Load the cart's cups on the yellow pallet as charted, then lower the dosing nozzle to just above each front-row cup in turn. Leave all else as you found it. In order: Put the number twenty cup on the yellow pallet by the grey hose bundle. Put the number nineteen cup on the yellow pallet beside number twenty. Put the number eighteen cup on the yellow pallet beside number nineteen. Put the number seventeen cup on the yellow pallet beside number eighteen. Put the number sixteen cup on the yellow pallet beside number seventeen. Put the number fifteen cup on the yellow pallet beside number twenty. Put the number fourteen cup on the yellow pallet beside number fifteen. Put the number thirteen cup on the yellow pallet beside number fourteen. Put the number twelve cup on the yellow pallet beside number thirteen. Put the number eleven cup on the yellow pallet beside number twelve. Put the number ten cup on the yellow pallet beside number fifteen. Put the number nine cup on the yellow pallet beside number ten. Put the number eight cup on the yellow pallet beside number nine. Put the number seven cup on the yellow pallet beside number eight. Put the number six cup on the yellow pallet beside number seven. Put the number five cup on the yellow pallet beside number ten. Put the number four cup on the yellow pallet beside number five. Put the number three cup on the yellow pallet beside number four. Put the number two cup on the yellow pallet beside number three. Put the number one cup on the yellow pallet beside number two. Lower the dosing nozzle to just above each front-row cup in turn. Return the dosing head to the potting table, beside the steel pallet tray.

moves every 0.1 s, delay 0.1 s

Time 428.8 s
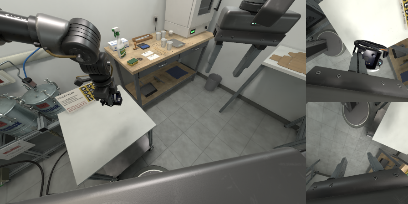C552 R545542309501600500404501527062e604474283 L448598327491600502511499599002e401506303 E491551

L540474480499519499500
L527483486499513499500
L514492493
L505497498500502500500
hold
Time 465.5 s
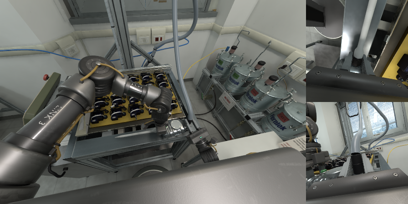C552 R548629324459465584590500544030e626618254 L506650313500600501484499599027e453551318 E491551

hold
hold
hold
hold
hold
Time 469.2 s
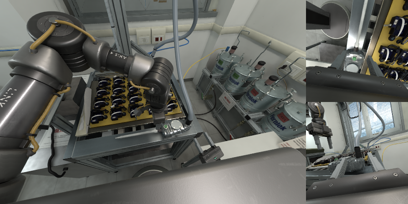C552 R560634300458466584590500545062e631612231 L502617312500600500485500599062e446526316 E491551

R501500498 L499497501
hold
hold
hold
hold
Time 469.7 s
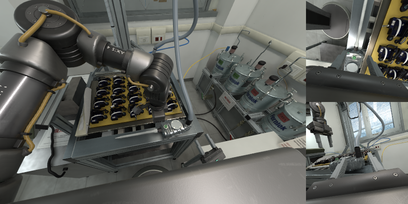C552 R561634298458466584590500544062e631611228 L501615312500600500485500599062e445521315 E491551

hold
hold
hold
hold
hold
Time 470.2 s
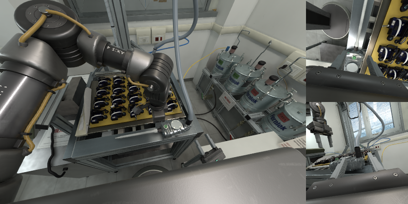C552 R561634298458466584590500544062e631611228 L501615312500600500485500599062e445521315 E491551

hold
hold
hold
hold
hold
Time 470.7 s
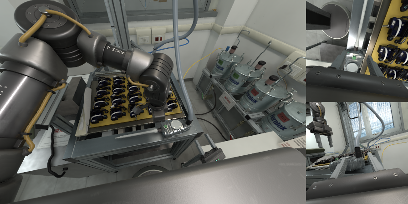C552 R561634298458466584590500544062e631611228 L501615312500600500485500599062e445521315 E491551

done
